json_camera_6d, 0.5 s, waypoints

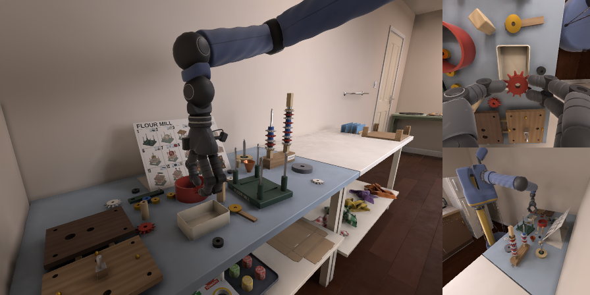R -53 117 563, 0 97 25, 54 21 -82, 36, tips 0 -30 158, 15 29 160, -15 29 160. Base. Camera 376, -1 -97 -25
{"arm": {"position": [-0.053, 0.117, 0.563], "rotation": [0.845, -0.139, 0.517, 0.535, 0.211, -0.818], "gripper": 0.036, "thumb": [0.000, -0.030, 0.158], "index": [0.015, 0.029, 0.160], "middle": [-0.015, 0.029, 0.160]}, "base": [0.000, 0.000, 0.000]}

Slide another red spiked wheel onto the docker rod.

{"arm": {"position": [0.052, 0.021, 0.688], "rotation": [0.998, -0.028, 0.059, 0.064, 0.249, -0.966], "gripper": 0.021, "thumb": [0.000, -0.027, 0.157], "index": [0.015, 0.027, 0.159], "middle": [-0.015, 0.027, 0.159]}, "base": [0.000, 0.000, 0.000]}
